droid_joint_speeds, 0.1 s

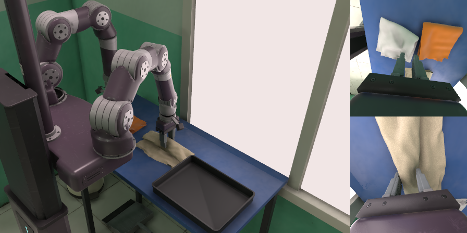R joints -21 51 40 68 0 22 -69, 443 -40 30, -1 -1 -100, -100 -1 1, 40. L joints -4 25 51 102 -1 2 -84, 337 168 88, 1 0 -100, 100 1 1, 22. Torso joints 809. Base. Camera -444 -913 1041, 60 56 -58, 69 -72 1

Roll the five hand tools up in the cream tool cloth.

[0.01, -0.07, 0.04, 0.05, -0.07, -0.09, 0.05, 0.58, 0.00, 0.00, 0.00, 0.00, 0.00, 0.00, 0.00, 0.76, 0.000, 0.000, 0.000, 0.00]
